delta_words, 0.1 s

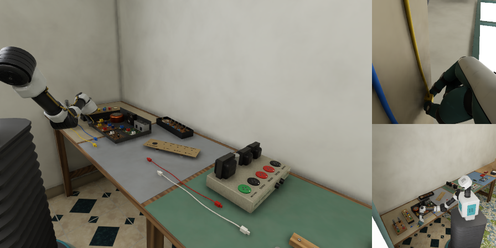R -753 509 1244, -58 60 55, -69 0 -73, 0, tips 15 35 124, 16 57 126, 6 43 68, -10 40 60, -21 40 54. Base. Camera 522, 2 35 94, 100 -5 0

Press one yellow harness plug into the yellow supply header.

R right 0 tipaway 0t501514495i502486495m500500497r500501497l500501498 B500500500
